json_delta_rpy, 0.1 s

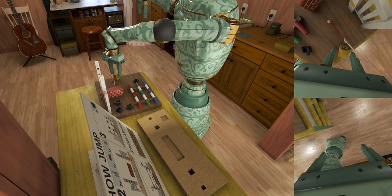R 337 -237 286, 0 0 -100, 0 -100 0, 110. L 590 43 58, 1 2 -100, 65 -76 -1, 46. Base. Camera 675 860 559, -24 -72 -65, -95 32 -1

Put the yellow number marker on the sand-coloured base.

{"left": {"position": {"x": 0.2, "y": -0.1, "z": -3.8}}}
